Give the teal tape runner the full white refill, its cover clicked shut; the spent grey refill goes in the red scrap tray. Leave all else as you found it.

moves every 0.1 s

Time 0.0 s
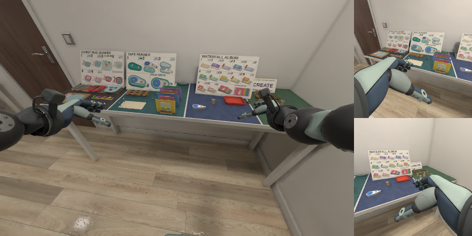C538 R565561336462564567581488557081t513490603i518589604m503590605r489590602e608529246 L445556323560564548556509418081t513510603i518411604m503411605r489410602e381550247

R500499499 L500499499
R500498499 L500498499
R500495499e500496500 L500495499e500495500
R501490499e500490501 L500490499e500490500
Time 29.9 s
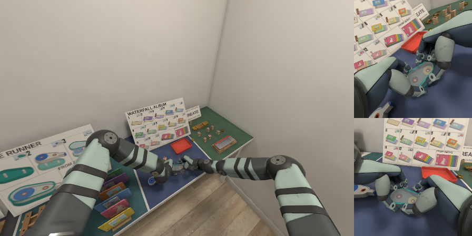C539 R503669343431570483477500597025t512510604i512557605m505538553r492536546e586591296 L499674340540591508522499402029t513493604i513441605m505463553r491465547e443575308

R499495499t503528494i505473490 Lt503452483r500499500
Rt503533492i506469487
R500498499t504537489i507466483
Rt504535489
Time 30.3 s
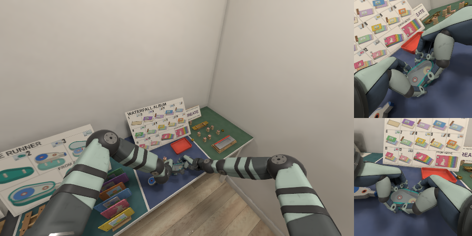C539 R503668343431570483477500597024t513511604i512558605m505538553r492536546e586590296 L499674340540591508522499402029t513493604i513441605m505463553r491464547e443575308

Rt503527494i505473489m500500499r500501500
Rt502525495i504475491
Rt502524495i504476491
R500498499t501522496i504477492e502503498
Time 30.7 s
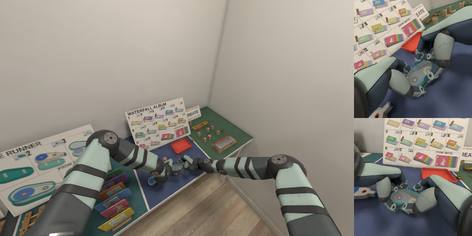C539 R503668343431571483477500597025t513511605i512558605m505538552r492537546e586590296 L499674340540591508522499402029t513493604i513441605m505463553r491464547e443575308

R500497499 Le497505500
R500497499t502525495i505475491m500500501
Rt503530493i506471488
Rt503534490i504467484
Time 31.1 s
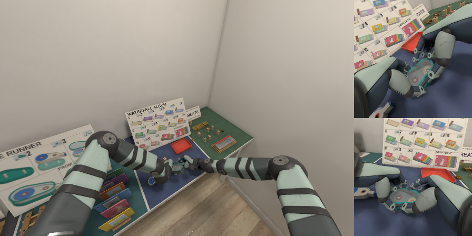C539 R503668343431571484477500597024t514511605i516557606m505538552r492537546e587591295 L499674340540591509522500403029t513493604i513441605m506462553r491464547e442576308

Rt502538487i500463480
Rt503540485i506462479
R500499499t502534490i505468485
Ri505467484
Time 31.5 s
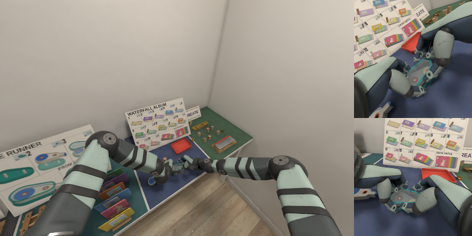C539 R503668343431570483477500597024t514512605i513557605m505538552r492537546e587590296 L499674340540591509522500402029t513493604i513441605m505462553r491464547e442576308

R500498500
hold
R500497499t503538487i506464481
Rt504542484i507461477
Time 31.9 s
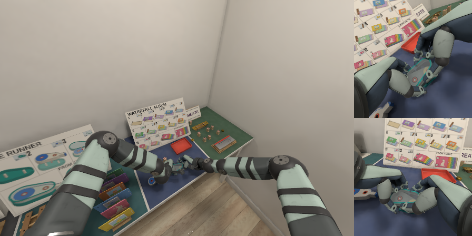C539 R503667343431571483477500597024t514512605i513557605m505538552r492537546e587590296 L499674340540591509522500402029t513493604i513441605m505462553r491464547e442576308

Rt504545481i508458473
hold
hold
L500499499500500500500
hold
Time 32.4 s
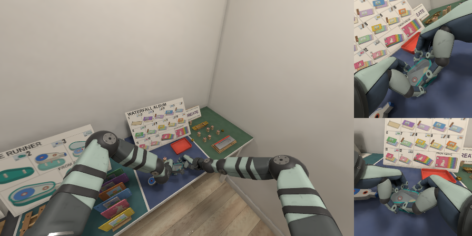C539 R503667343431571483477500597023t514512605i513558605m505538552r492537546e587590295 L499674340540591508522499402029t512493604i513440605m505462553r491464547e442576308

hold
hold
L499501499t503456487i506539481
Rt502538486i507463480m500500499 L499502499t501479497i503519494
Rt501531491i505469486r500500499 L499502498t500501500i499500500
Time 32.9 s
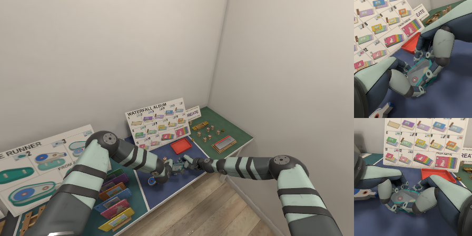C539 R503667343431571483477500597023t514512605i512558605m505538552r492537546e587590295 L499674340540591509522500402029t512493604i514440605m505462553r491464547e442576308

Rt501525494i505474490 L499501497i499500500
Ri504474490 L500501496t500501500i499500500
R500500499t500521496i504479493m500500501r500500501 L500501495501500499500t499501500i500501500
Rt500515498i503484496 L497500494501500497500t499502500i500500499
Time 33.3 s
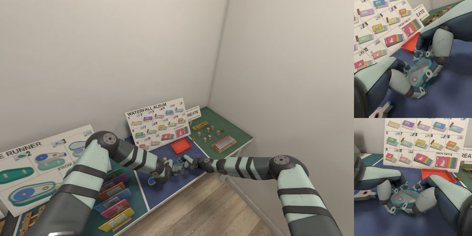C539 R503667343431570483477500597025t513511605i514557605m505538551r492537546e587590295 L499674339540591509522500403032t513494604i513437605m505462553r491464547e442576308

Rt500515498i501485496 L493499494501500495500t499505499i500496499m500500502r500501501
R500496499t500515498 L488497495502500492500i500491500m500501505r500501504
R500493499i501486496 L486494496503500489500t499499500i500491500m500500505r500502505
R501489499t500513499i501488497 L487491497504500487500t500499501i500492501m500500505r500502506
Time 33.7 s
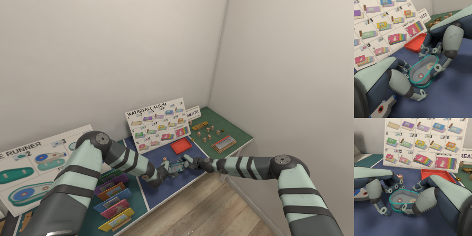C539 R503666343431570483477500597026t513510605i512557606m505538552r492537547e587589295 L495673338550586512523500403039t512498604i513429605m505463557r492465550e434575307

R504486500t501514498i502487496 L490489497503500487500t500498501i500497500m500500505r500501504
R514486503 L494490498502500490500t501499500r500500503
R526489504t501512499i502490497 L498493499502501494500t500499500r500500502
R535491506t500510499i501492498 L500497499t500499500
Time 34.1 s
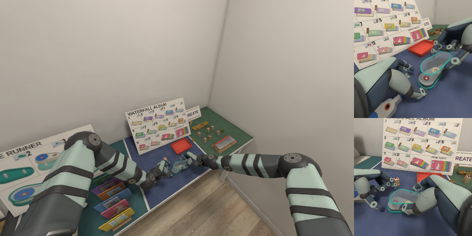C539 R509660345431571484477500597026t513509604i513557605m505538552r492537547e592584293 L493669337562577514522500403039t513496604i513426605m505463562r492466555e429574306

R539492508m500499501r500499500 L500499499t500499500
R540492508i501490498
R537492507t501512499i502489497
R527494505t501514499i502487497
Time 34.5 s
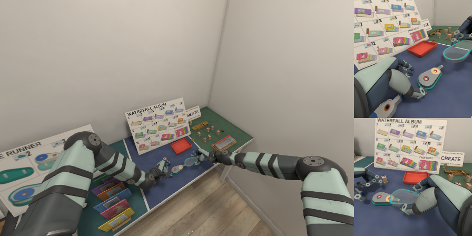C539 R526657349431570483477500597026t513509604i512557605m505538553r492536547e600581288 L492669337562577514522500402038t513495604i513426605m505463562r492466555e429574306

R516496503
R507498501
hold
hold
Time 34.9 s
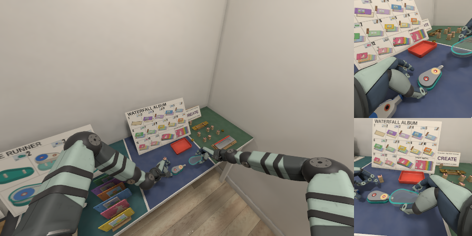C539 R530656350431570483477500597025t513510605i512557605m505537553r492536547e601580287 L492669337562577514522500402038t513495604i513426605m505463562r492466555e429574306

hold
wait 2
L501499499500498499500
L504498500500496499500
R500499499 L510497500500492500500
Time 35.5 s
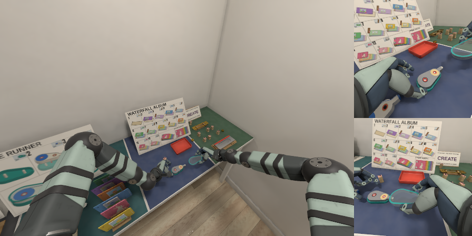C539 R530656350431570483476500597025t513510605i512557605m505537553r492536547e601580287 L493668338563576516525500403038t513495604i513426605m505463562r492466555e429575306

L516497501500489500500
L517497501500488500500
L515498501500488500500
L509503501500492500500
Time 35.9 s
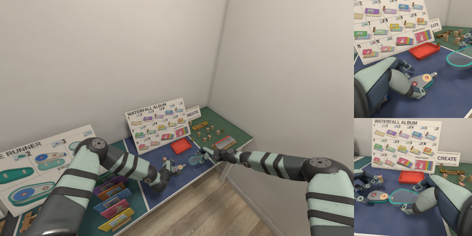C539 R530656350431570483476500597025t513510605i512557605m505537553r492536547e601580287 L501668339559576527543499410038t513495604i513426605m505463562r492466555e431582307

L503508500500496500500
L500510499
L500509499
L500506499
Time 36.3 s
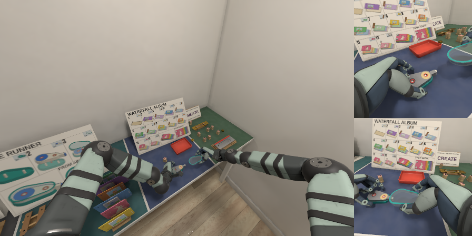C539 R530656350431570483477500597025t513510605i512557605m505537553r492536547e601580287 L501671339558576529545500410038t513495604i513426605m505463562r492466555e434586307

L499503499
L499501499
hold
Lt500498500i500503500
Lt500495500i500506500
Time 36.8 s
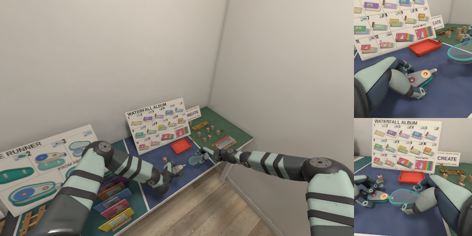C539 R530656350431570483477500597025t513510605i512557605m505537553r492536547e601580287 L501672339558576528544500410037t513495604i513427605m505463562r492466555e434586307

Li500506500
Lt500496500i500506500
Lt500496500i500505500
Lt500496500i500505500
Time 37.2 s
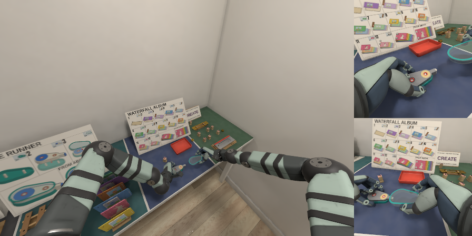C539 R530656350431570483477500597025t513510605i512557605m505537553r492536547e601580287 L501672339558576528544500410029t513490604i513434605m505463562r492466555e434586307

Lt500496500i500505500
Lt500496500i500504500
Lt500496500i500504500
Lt500496500i500504500
Lt500499500i500501500
